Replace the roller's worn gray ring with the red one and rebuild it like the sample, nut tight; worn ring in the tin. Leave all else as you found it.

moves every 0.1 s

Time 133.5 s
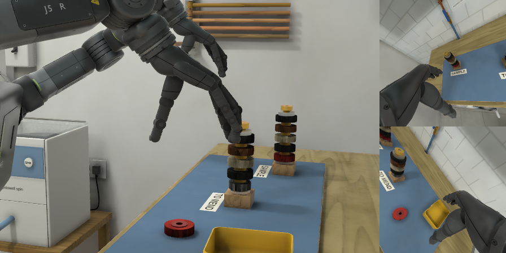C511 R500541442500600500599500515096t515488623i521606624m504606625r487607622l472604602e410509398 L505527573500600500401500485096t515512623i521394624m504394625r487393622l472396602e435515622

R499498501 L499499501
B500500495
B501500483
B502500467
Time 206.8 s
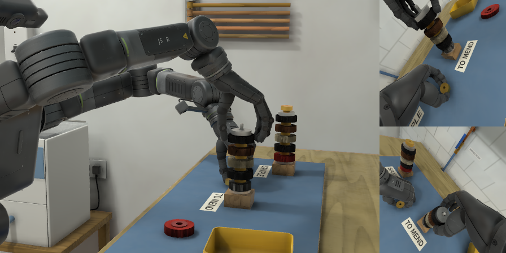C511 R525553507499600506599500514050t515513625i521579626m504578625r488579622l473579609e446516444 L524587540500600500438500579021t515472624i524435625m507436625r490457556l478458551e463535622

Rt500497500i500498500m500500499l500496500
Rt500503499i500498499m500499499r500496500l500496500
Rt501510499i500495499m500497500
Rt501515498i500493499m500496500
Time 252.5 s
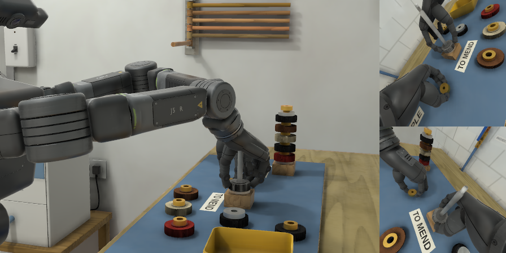C511 R525578506489596525592500539043t515517625i524575625m506575626r490540566l479539559e449536432 L524587540500600500438500579021t514471624i523435625m506436625r490457556l478458551e463535622

Rt500505499i499499500m500500499r500500499l500500499
Rt501511498i499496499m500498498r500500497l500500497
Rt501513498i499494499m500495498
Rt501513498i500491499m500492499r500500497l501500497
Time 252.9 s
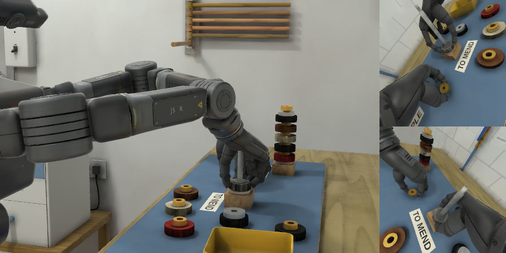C511 R525578506489596525592500539042t515519624i523576625m506576625r490540563l479539557e449536432 L524587540500600500438500579021t514471624i523435625m506436625r490457556l478458551e463535622

Rr500500497
Rt501513498l501501498
Rr500500497l500500498
hold
Rr500501497l500500498
hold
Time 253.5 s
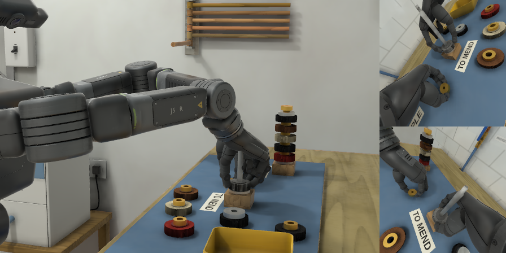C511 R525578506489596525592500539042t515518624i524575626m507575625r490540558l479540553e449536432 L524587540500600500438500579021t514471624i523435625m506436625r490457556l478458551e463535622

R499498499
R499494499r500501498l500501499
R499483500
R499472500
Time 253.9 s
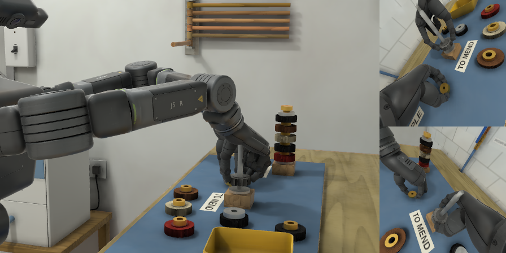C511 R525573506489596525592500539042t515518624i524575626m507575625r490541557l478541552e449535432 L524587540500600500438500579021t514471624i523435625m506436625r490457556l478458551e463535622

R499462500t502514498r499502499l500501499
R499458499e498481509
R498456499e497479510
R498456500e499480514
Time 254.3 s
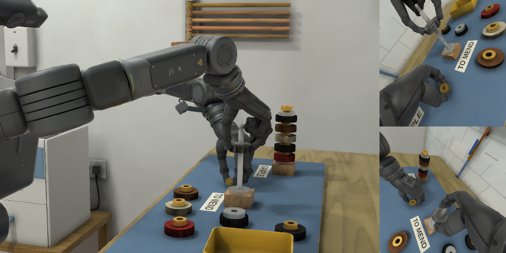C511 R525555506489596525592500539042t516518624i524575626m507575625r490543556l478542551e448527435 L524587540500600500438500579021t514471624i523435625m506436625r490457556l478458551e463535622

R499456500e497480515
R499457498
R498459492
R498464483
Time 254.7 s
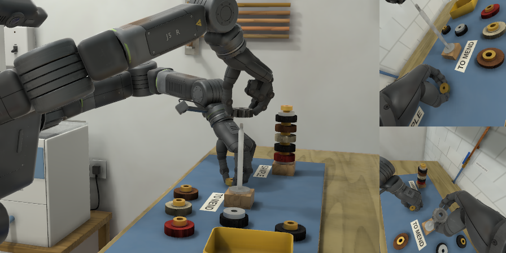C511 R525537504489596525592500539042t516518624i524575626m507575625r490543556l478542551e447519441 L524587540500600500438500579021t514471624i523435625m506436625r490457556l478458551e463535622

R497478467
R496491453
R496497446e491502470
R496499448
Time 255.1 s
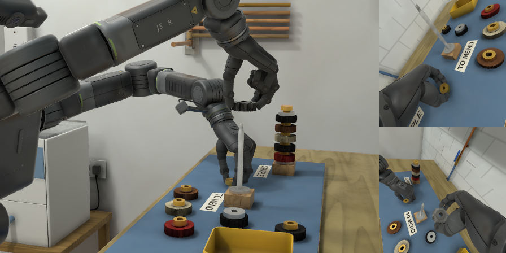C511 R524533484489596525592500539042t516518624i524575626m507575625r490543556l478542551e443518432 L524587540500600500438500579021t514472624i523435625m506436625r490457556l478458551e463535622

R496499449
R496499448
R497500449
R497500448
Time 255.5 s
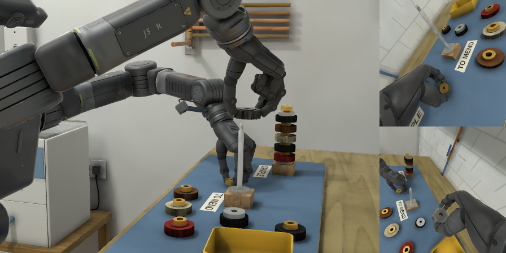C511 R523533462489596525592500539042t516518624i524575626m507575625r490543556l478542551e439521421 L524587540500600500438500579021t514472624i523435625m506436625r490457556l478458551e463535622

R496500447e491502486
R496501448e492501489
R496506450e493506489
R496516454e496512488
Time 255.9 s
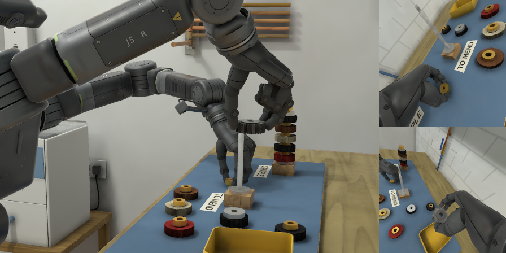C511 R522536439489596525592500539042t516518624i524575626m507575625r490543556l478542551e436522415 L524587540500600500438500579021t514472624i523435625m506436625r490457556l478458551e463535622

R497527461e495516484
R497537470e493521481
R498545482e492526480
R498547492e493527482
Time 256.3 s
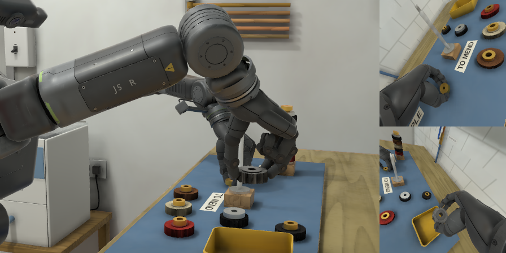C511 R521554428489596525592500539042t516518624i524575626m507575625r490543556l478542551e433531407 L524587539500600500438500579021t514472624i523435625m506436625r490457556l478458551e463535622

R499548497e492526485
R499540499
R499525500
R499510501 Lt503485496m501504499
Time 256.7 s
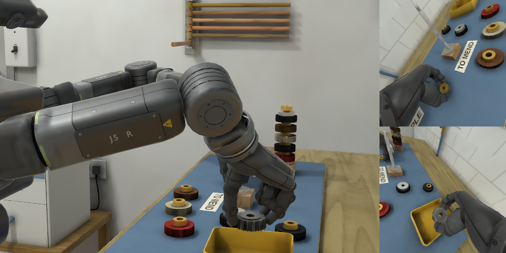C511 R521568427489596525592500539042t516518624i524575626m507575625r490543556l478542551e430540402 L524587539500600500438500579021t514472624i523435625m506436625r490457556l478458551e463535622

R499503501
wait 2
R499499500
hold
R499501500
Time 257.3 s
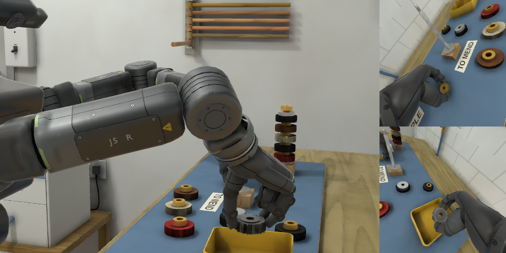C511 R521569427489596525592500539042t516518624i524575626m507575625r490543556l478542551e430541401 L524587540500600500438500579021t514472624i523435625m507436625r490457556l478458551e463535622

R498511501
R498522501
R499528501
R499529500
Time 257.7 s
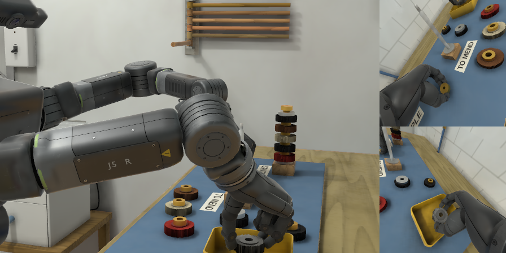C511 R521579428489596525592500539042t516518624i524575626m507575625r490543556l478542551e429545400 L524587540500600500438500579021t514472624i523435625m507436625r490457556l478458551e463535622

R499522500
R499513500
R499506501
R499503500
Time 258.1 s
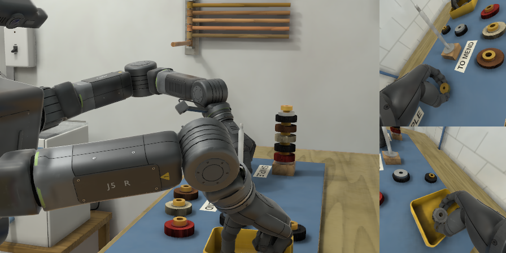C511 R521585428489596525592500539042t516518624i524575626m507575625r490543556l478542551e428549399 L524587539500600500438500579021t514472624i523435625m507436625r490457556l478458551e463535622

R499500500
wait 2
Rt500510498i499494499m500496499
R499498500t500503500i500498500m500499500
R499496500t500499500i500501500m500501500
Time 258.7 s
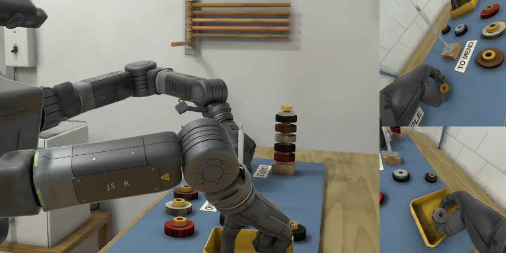C511 R521585428489596525592500539043t515517624i524575626m507575625r490543556l478542551e428549399 L524587540500600500438500579021t514472624i523435625m507436625r490457556l478458551e463535622

R499493500t500499500i500502500m500501500
R499486501t500499500i500502500m500502500e501491502 Lt504485496
R499478501t500498500i500502500m500503500e502487503
R499472500t500495500i500505500m500505500r500499502l500499501e503486504
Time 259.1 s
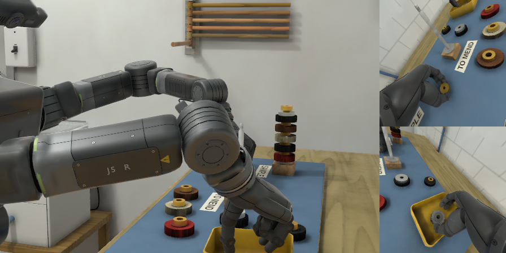C511 R521578428489596525592500539048t515515624i524578626m507578626r490543556l478542551e428546399 L524587539500600500438500579021t516472624i523435625m507436625r490457556l478458551e463535622

R499472500t500496500r500498504l500499504e504487505
R499480500t500498500r500499503l500499503
R499491500r500499506l501499505
R499498500i499500500
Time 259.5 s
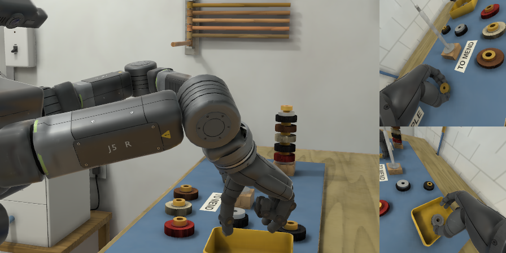C511 R521572428489596525592500539055t515512624i524582626m507582625r490541562l478540556e429542401 L524587540500600500438500579021t516472624i523435625m507436625r490457556l478458551e463535622

Rr500499505l500500503 Lt501484496
Rr500500502l500500502
Rr500500502
hold
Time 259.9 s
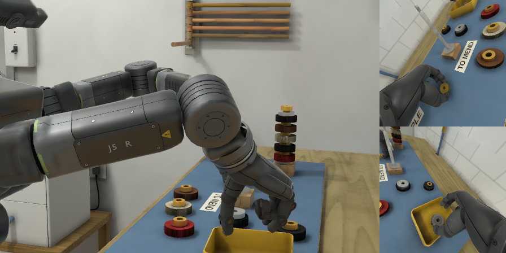C511 R521571428489596525592500539055t515512624i523582626m507582625r490540565l478540559e429542401 L524587539500600500438500579021t515472624i523435625m507436625r490457556l478458551e463535622

Rt500497500i500503500m499501500r500499502
Rt500490501i499511501m499507501r500497512l501498505
Rt500482500i498519500m498516501r499508538l501500526
Rt500480499i498518499m498521500r497542553l498523546
Rt500486498i499512498m498517499r498568540l491558539
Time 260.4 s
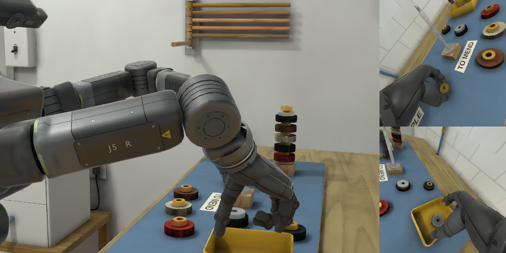C511 R521572428489596525592500539089t515495625i522601626m505597627r489549606l479540588e429542401 L524587539500600500438500579021t515472624i523435625m507436625r490457556l478458551e463535622

Rl492562516
Rr500524500l496540497
Rr500508498l500515494
R498498501t500502501i499494501m500498500r500501499l501498501
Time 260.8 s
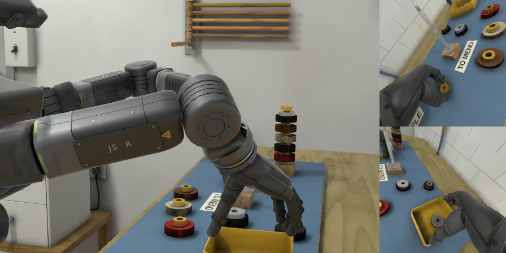C511 R521572428489596525592500539096t515488623i522606624m504606626r488603622l472602604e429542401 L524587539500600500438500579021t515472624i523435625m507436625r490457556l478458551e463535622

R493494508500502500500t500508501i499492501m500492500r500495499l501494503
R487490517500504500500t500511501i500493501m500489500r500489500l501492504
R478491530500506500500t500511501i500495500m500489500r500490500l500496502
R472496539500507500500i500495500m500496500r500495500l500498501
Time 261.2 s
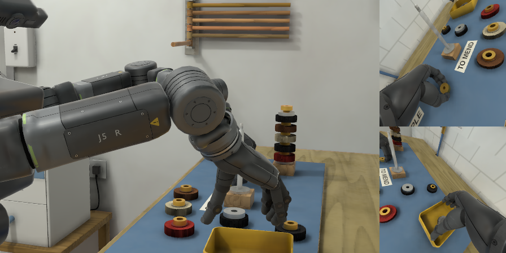C511 R516569435490596526594500534083t515498626i521596626m504595626r488594622l472595607e424541397 L524587539500600500438500579021t515472624i523435625m507436625r490457556l478458551e463535622

R469499543500506500500i500496500m500497500e482493488
R468499543501506500500t500496499e485491491
R468499543501507500500t500497499
R470502542500507500500t500501500i500499500
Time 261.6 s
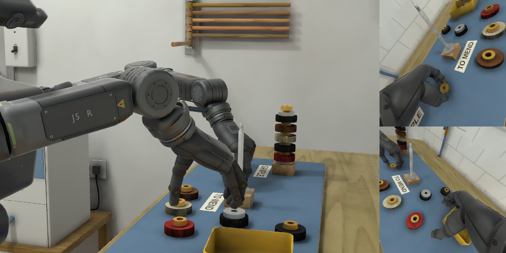C511 R503569454494596527597500524079t515499625i521593626m504593626r488593622l472594607e418537392 L524587540500600500438500579021t515472624i523435625m507436625r490457556l478458551e463535622

R475513536500507500500t500508500i500496500m500499499
R480523527501507500500t500501500i500499500
R488521515501505501500t500502500i500499500m500499500
R495511505t500498500i500502500m500501501
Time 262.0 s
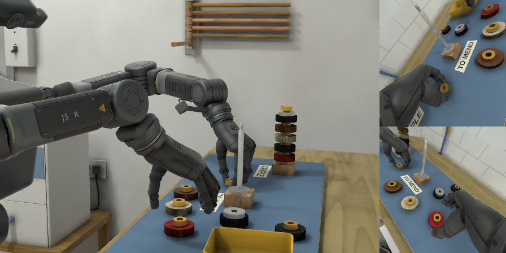C511 R494577466496596527599500514073t515503625i521591626m504591625r488593622l472594607e417538392 L524587540500600500438500579021t515472624i523435625m507436625r490457556l478458551e463535622

R499504500500501500500
R500502499
R499501500
R499500500
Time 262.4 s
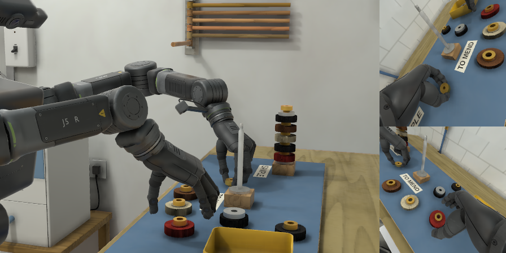C511 R494578466496596527599500513076t515502625i521592626m504593626r488593622l472594607e417538392 L524587540500600500438500579021t515472624i523435625m507436625r490457556l478458551e463535622

hold
hold
R499507500t500503500i500495500m500495500r500495500l500495502
R499515500t500509500i500490500m500489500r500489500l500490502e501505500
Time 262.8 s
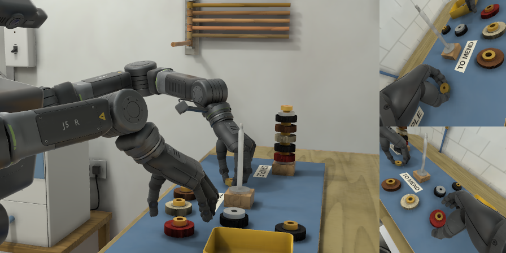C511 R494581466496596527599500513071t515503625i521589626m504590626r488590622l472591608e417539392 L524587540500600500438500579021t515472624i523435625m507436625r490457556l478458551e463535622

R499518500t500510500i500489500m500488500r500488500l500488501e501505500
R499514500t500509500i500489500m500488500r500488500l500489500
R499509500t500509500i500490500r500494500l500491500
R499504500t500509500i500499500m500494500r500495500l500495500
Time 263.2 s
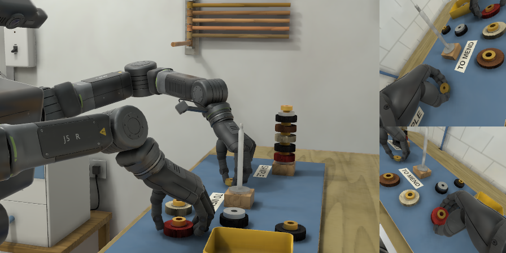C511 R494586466497596527599500514049t515513625i521577626m504577626r488577622l472577609e417541392 L524587540500600500438500579021t515472624i523435625m507436625r490457556l478458551e463535622

Rt500500499i500499499m500499499r500495500l500496500
Rt500505499i500496499m500498499
Rt500511498i500492499m500496498
R499500500t500513498m500496499
